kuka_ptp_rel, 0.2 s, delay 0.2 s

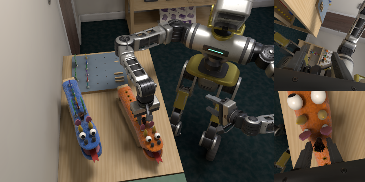R joints 97 33 -89 81 -85 96 -1, 514 -169 167, 0 0 -100, 75 -66 0, 33. L joints 67 53 -70 109 146 -68 13, 329 57 202, -44 -84 -31, -15 -27 95, 56. Torso joints 358. Base. Camera 1109 84 1107, -59 -29 -76, -44 90 1

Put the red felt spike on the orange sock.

R: PTP_REL {A1 1.49, A2 5.50, A3 1.03, A4 3.72, A5 0.99, A6 2.21, A7 -0.66}
L: PTP_REL {A1 0.06, A2 -0.10, A3 -0.03, A4 -0.01, A5 -0.05, A6 0.05, A7 0.11}
